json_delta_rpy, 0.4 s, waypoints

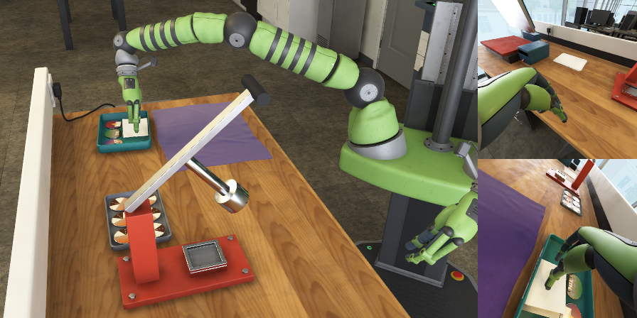R 351 -868 920, -3 -3 -100, 81 58 -4, 26, tips 16 11 146, 15 72 144, 7 33 82. L 662 29 1019, 5 -57 -82, -100 -9 0, 6, tips 17 -26 146, 15 -61 144, 6 -34 82. Camera 1420 60 1634, -76 -40 -52, -47 88 0

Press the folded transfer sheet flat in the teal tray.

{"right": {"position": {"x": -6.1, "y": -4.7, "z": -11.1}, "rotation": {"roll": 0.5, "pitch": -1.0, "yaw": 0.0}, "grip": 0.24, "thumb": {"thumb_x": -1.8, "thumb_y": -1.2, "thumb_z": -0.1}, "index": {"index_x": -0.1, "index_y": -0.1, "index_z": -0.7}, "middle": {"middle_x": -0.4, "middle_y": 1.3, "middle_z": 0.1}}, "left": {"position": {"x": -0.1, "y": 0.1, "z": -0.1}, "thumb": {"thumb_x": -1.3, "thumb_y": 6.0, "thumb_z": -1.9}, "index": {"index_x": 0.1, "index_y": 0.3, "index_z": 0.3}, "middle": {"middle_x": 0.0, "middle_y": 0.1, "middle_z": -0.1}}}
